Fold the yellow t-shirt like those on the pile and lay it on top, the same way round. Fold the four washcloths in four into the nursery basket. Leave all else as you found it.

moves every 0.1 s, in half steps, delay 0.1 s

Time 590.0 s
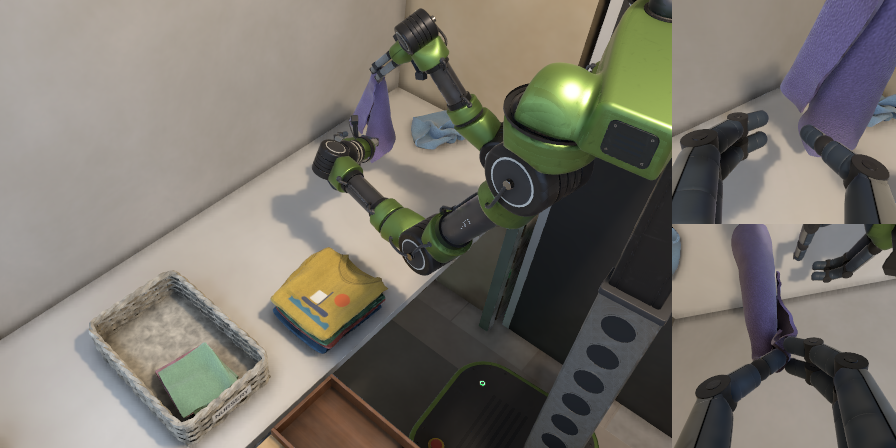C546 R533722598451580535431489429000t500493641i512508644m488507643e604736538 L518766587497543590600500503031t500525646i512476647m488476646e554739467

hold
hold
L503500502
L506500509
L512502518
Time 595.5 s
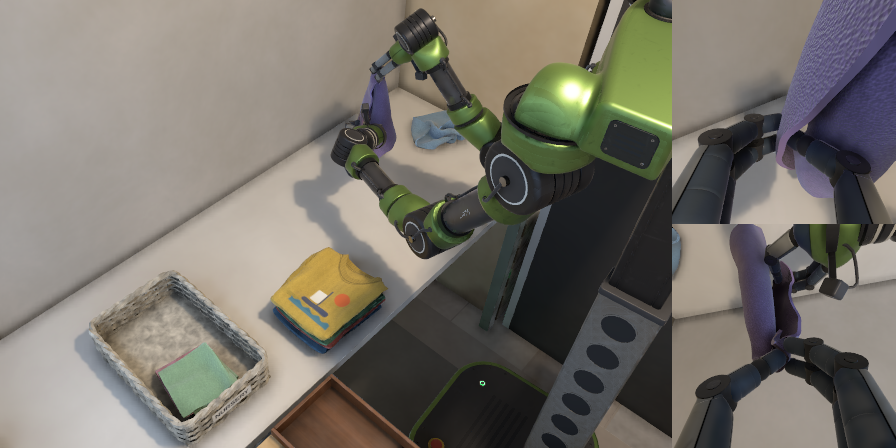C546 R533722598451580535431489429000t500493641i512508644m488507643e604736538 L523768601486543589599500515000t500505641i512492643m488493643e556736474

hold
R501500498500498500500 L501500491
R501500498498496499500 L502500484497500500500
R500502497498494499500 L502500470496500499500
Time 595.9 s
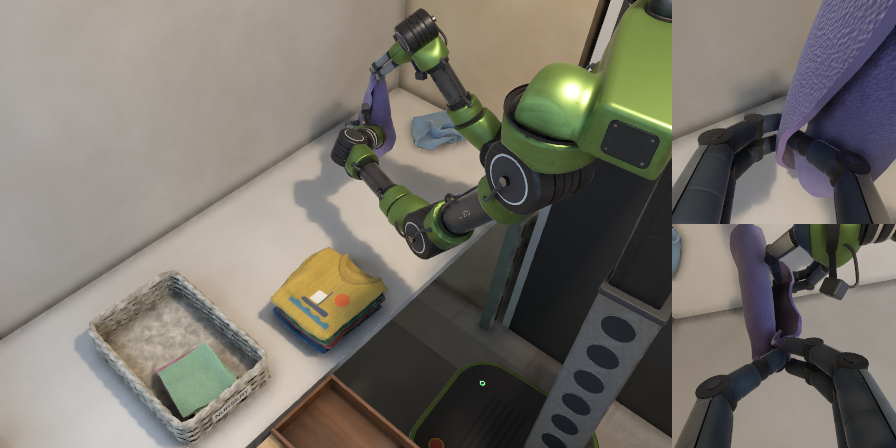C546 R533722598451580535431489428000t500493641i512508644m488507643e604736538 L523768601486543589599500515000t500505641i512493643m488493643e556736474

R500502497497492500500 L501498457496500499500
R497504498497488500500 L501498442493500500500
R498506499496486502500 L503498433491500499500
R497508498494484501500 L502498431490500498500
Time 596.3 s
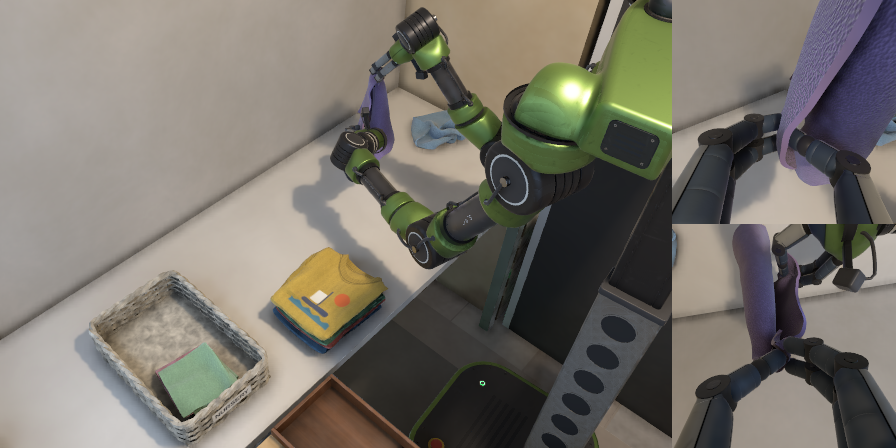C546 R533723598450580532434488426000t500493641i512508644m488507643e605736539 L523767595486545588599500515000t500505641i512492643m488493643e557739470

R497508498494484501500 L502498431488500499500
R495510497493482500500 L500498434488500499500
R494512498493482500500 L500496434487500501500
R492514497491480499500 L499494436483500503500
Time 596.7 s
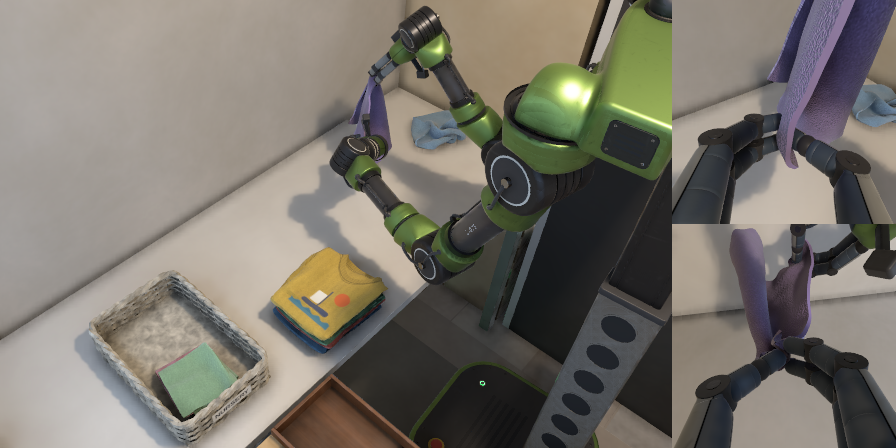C546 R532724598447581525441486421000t500493641i512508645m488507643e606736540 L523767584486550585599501515000t500505641i512492643m488493643e560743463

R490516498491478499500 L500492434480500503500m500517492
R488518496490474498500 L497488434479500505500
R485520497490474498500 L497488434477498506500t500480488
R485522497491472496500 L498486437477498508500
